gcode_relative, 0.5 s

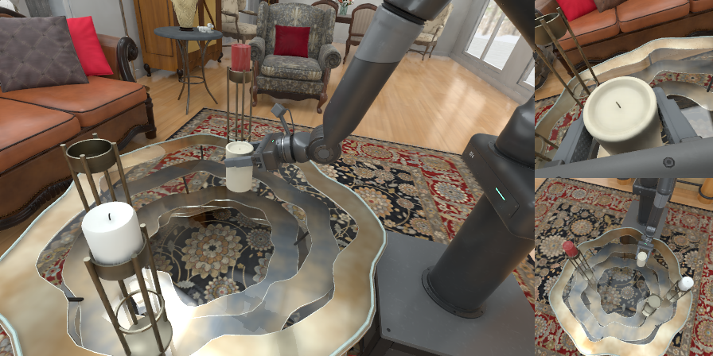R 736 152 756, 94 0 -34, 0 -100 0, 64. Camera 532 719 1109, 17 -81 -57, -96 -26 8

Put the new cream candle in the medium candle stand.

G91 G1 X81.4 Y42.9 Z78.2 A0.0 B-0.1 C4.7 S54.3
